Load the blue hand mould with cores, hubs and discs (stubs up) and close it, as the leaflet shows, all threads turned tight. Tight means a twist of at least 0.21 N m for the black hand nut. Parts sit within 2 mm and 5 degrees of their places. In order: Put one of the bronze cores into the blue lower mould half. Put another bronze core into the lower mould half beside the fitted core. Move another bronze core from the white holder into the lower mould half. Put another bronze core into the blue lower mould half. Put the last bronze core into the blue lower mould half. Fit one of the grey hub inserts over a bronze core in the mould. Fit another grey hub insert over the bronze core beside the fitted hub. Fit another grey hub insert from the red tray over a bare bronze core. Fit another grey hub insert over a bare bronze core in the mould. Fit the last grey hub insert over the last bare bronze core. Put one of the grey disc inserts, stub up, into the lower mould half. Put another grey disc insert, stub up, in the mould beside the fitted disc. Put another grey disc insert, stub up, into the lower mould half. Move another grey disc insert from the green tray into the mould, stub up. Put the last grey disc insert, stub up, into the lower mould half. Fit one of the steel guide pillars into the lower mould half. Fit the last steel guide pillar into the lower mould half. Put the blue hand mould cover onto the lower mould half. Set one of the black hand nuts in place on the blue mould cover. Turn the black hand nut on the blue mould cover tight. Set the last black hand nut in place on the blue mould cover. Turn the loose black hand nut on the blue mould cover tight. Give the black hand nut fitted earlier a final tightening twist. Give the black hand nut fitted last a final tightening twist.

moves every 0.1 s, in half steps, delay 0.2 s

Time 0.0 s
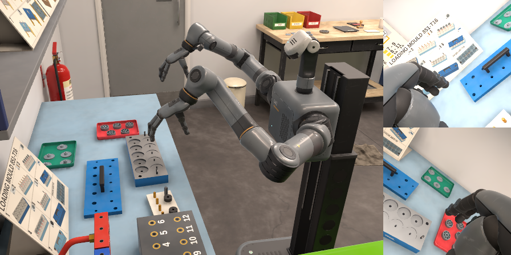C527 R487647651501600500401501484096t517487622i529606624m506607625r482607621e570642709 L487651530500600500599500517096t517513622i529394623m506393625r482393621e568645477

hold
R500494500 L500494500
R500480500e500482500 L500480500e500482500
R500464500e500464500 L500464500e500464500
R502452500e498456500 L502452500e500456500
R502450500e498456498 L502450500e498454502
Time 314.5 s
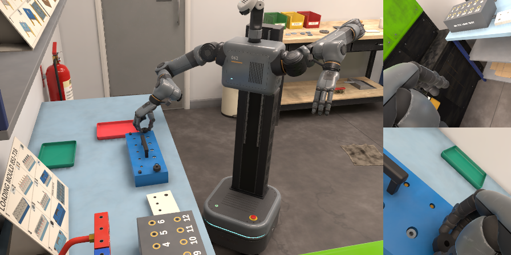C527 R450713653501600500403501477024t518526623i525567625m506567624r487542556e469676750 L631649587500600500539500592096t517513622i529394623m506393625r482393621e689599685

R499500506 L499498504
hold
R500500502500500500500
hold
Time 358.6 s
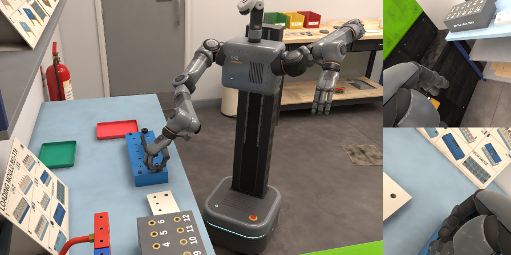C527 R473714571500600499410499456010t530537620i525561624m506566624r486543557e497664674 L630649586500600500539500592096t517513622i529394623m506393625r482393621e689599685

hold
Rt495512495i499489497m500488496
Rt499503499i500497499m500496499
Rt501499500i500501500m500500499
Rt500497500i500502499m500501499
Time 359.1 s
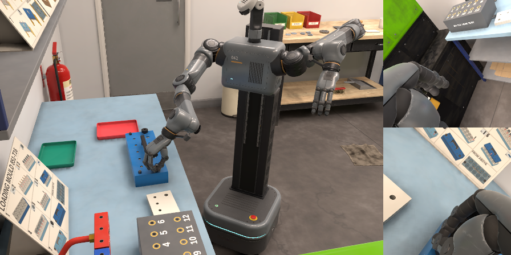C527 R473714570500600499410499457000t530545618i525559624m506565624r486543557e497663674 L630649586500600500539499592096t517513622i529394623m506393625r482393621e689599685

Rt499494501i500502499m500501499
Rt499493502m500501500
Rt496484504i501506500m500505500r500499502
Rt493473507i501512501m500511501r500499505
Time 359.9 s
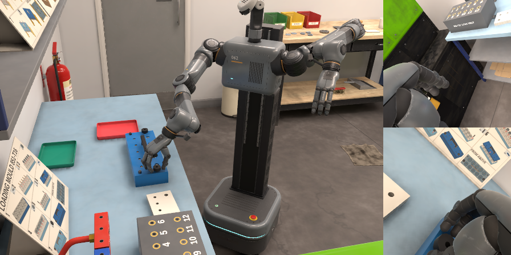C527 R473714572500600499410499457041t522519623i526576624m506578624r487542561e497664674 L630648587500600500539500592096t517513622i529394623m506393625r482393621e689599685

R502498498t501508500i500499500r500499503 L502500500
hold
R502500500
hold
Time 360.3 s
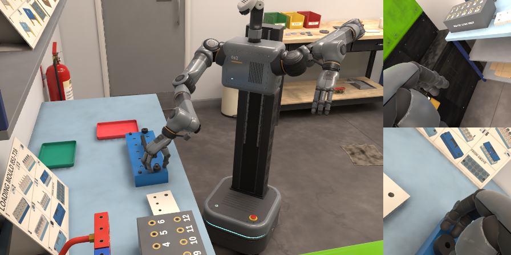C527 R473714571500600499410499457042t516517623i526575625m506575625r487540566e497664674 L631648587500600500539500592096t517513622i529394623m506393625r482393621e689599685

R498498502 L498500500
R497492504500502500500
R497486504500504500500
R500478502
R499468504
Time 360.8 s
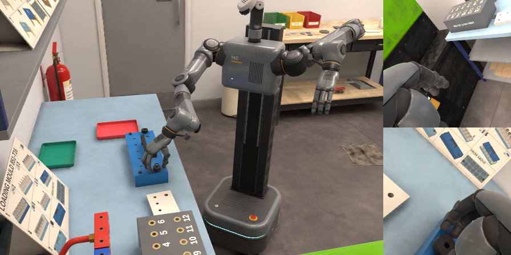C527 R473713572500600499409499458041t517518623i526575625m506575625r487540567e496664674 L630648587500600500539500592096t517513622i529394623m506393625r482393621e689599685

R500458512500498500500
R499452528500494498500
R499458557502486498500
R499464583502478500500
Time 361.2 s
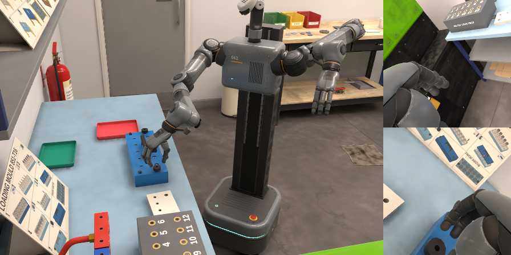C527 R473706573500600499409499458041t517518623i526575625m506575625r487540567e493663676 L631649587500600500539500592096t517513622i529394623m506393625r482393621e689599685

R498466595500474500500e423524593
R497466599502474500500e431514595
R499468600502474498500e443510595
R498472599502472498500e451506599
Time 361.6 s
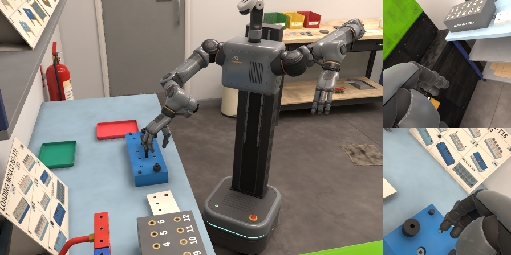C527 R472697589500600499416499445040t517518623i526575625m506575625r487540567e478668692 L630648587500600500539500592096t517513622i529394623m506393625r482393621e689599685

R493476600502470498500
R489484600502466498500
R485492599502464498500
R482500594502464500500
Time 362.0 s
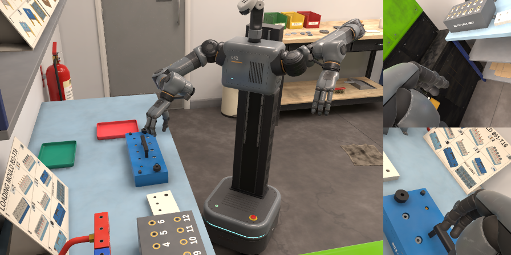C527 R471691611500600499430499429040t517518623i526575625m506575625r487540567e467669714 L630649587500600500539500592096t517513622i529394623m506393625r482393621e689599685

R477508587502464500500
R470518582502464498500
R464528575502464498500
R459534568502464500500
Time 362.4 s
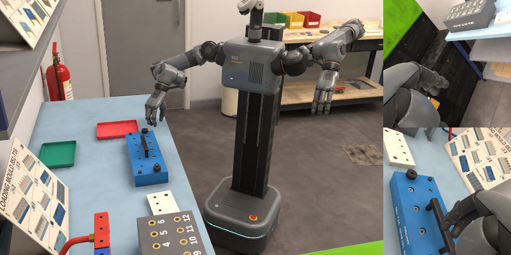C527 R467690632500600499451499413040t517518623i526575625m506575625r487540567e463666740 L630648587500600500539500592096t517513622i529394623m506393625r482393621e689599685

R452542562502466500500
R451546554500468500500
R462546542500472500500
R472542529502480500500
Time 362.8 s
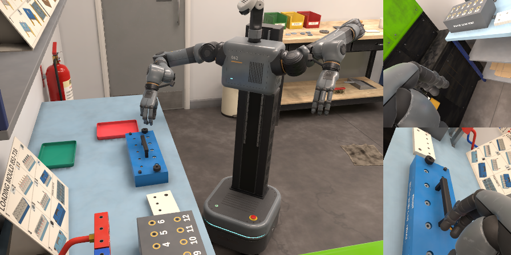C527 R458698647500600500477500403040t517518623i526575625m506575625r487540567e465660760 L630648587500600500539500592096t517513622i529394623m506393625r482393621e689599685

R485536515
R495528505
R500516502500500500500
hold
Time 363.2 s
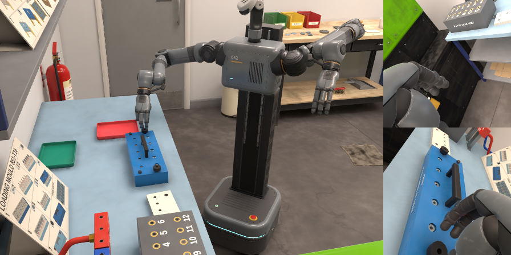C527 R452707654500600500492500400040t517518623i526575625m506575625r487540567e467659766 L630648587500600500539500592096t517513622i529394623m506393625r482393621e689599685

hold
Rt500499500
R496504497t500504500i500495500m500495500
R493510497
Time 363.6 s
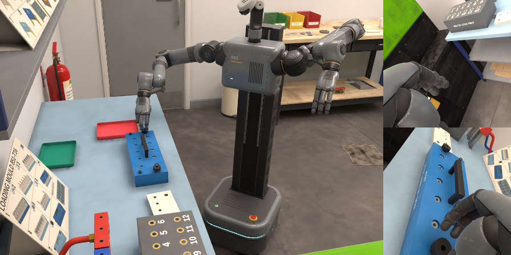C527 R452709654500600500492500400040t517518623i526575625m506575625r487540567e468660766 L630648587500600500539500592096t517513622i529394623m506393625r482393621e689599685

R493516497i500495500m500495500
R496518497t500504500i500495500m500495500
R498516500t500504500i500495500m500495500
R500512500t500504500i500495500m500495500
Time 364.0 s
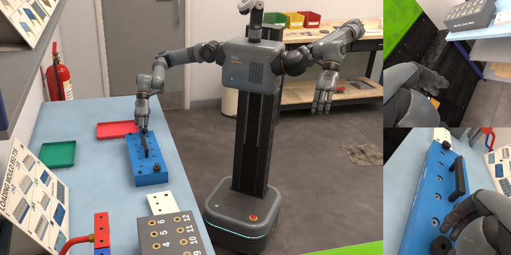C527 R451711654500600500492500400032t517522623i526570625m506570625r487540567e467661766 L630648587500600500539500592096t517513622i529394623m506393625r482393621e689599685

R500506500t500501500i500497500m500501500
R500504502t501512497i500494498m500494498r500500499
R500504502500508500500t502526492i499488496m500488495r500500497
R500502500500518500500t504536486i499482494m500482492
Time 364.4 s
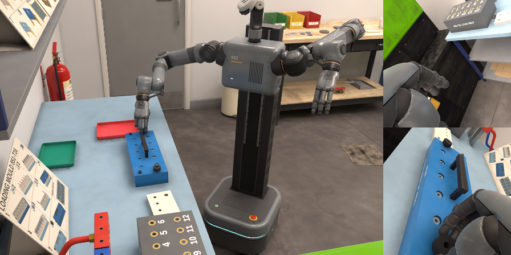C527 R450713653500600500492500400027t517524624i525566625m506567625r487540567e468662765 L630648587500600500539500592096t517513622i529394623m506393625r482393621e689599685

R500500500500520500500t504534486r500500497
R500500500500520500500t505535486i499482494m500482493r500500497
R498502500500520502500t505531488i499483494m500483493r500500497
R498502500500520500500t507534486i499482494m500482492r500500497
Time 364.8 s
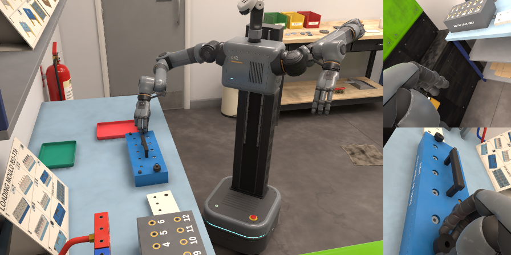C527 R451713654500600500480500402022t515527623i525565624m506566624r487540563e468664766 L631648587500600500539500592096t517513622i529394623m506393625r482393621e689599685

R498502502500522500500t508535486r500500497
R496502501500522500500t509535486
R496502501500522500500t510535486r500501498
R496502501500522500500
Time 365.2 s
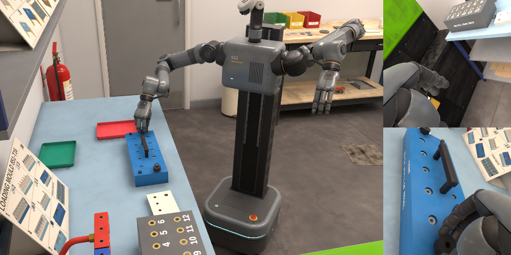C527 R451713653500600500465500406022t512527623i525564624m506566624r487540559e470667766 L631649587500600500539500592096t517513622i529394623m506393625r482393621e689599685

R496502501500522500500t513535485m500481492r500501499
R496502501500522500500
R496502501500524500500t514536485r500501499
R496502501500524500500
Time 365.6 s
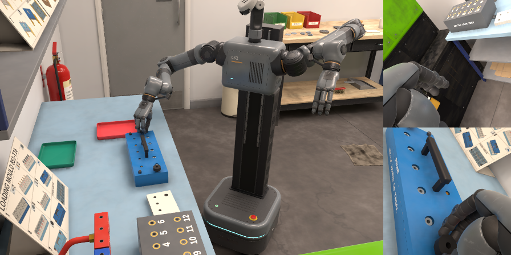C527 R451713653500600500451500413022t511527623i525563624m506566624r487541558e471670765 L631649587500600500539500592096t517513622i529394623m506393625r482393621e689599685

R496502501502522500500
R495502503502522500500t515536485r500501499
R495502503500524500500
R495502503500524500500
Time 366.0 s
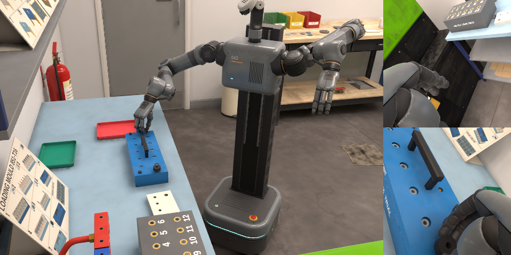C527 R451713653500600500439500421022t511527623i525563624m506566625r487542557e471673763 L631649587500600500539500592096t517513622i529394623m506393625r482393621e689599685

Rt516536485
hold
hold
R500500500500500500500
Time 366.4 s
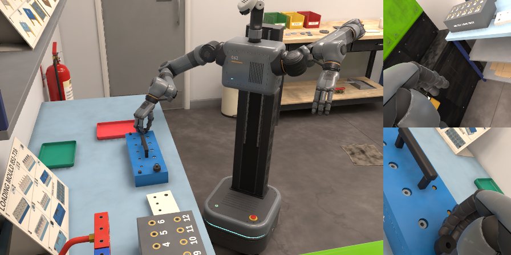C527 R451713653500600499431499428022t512526623i525563624m506566625r486543556e472675761 L631649587500600500539500592096t517513622i529394623m506393625r482393621e689599685

R498500502
R497500504t504533486m500480491
Rt495524489m500480490
hold
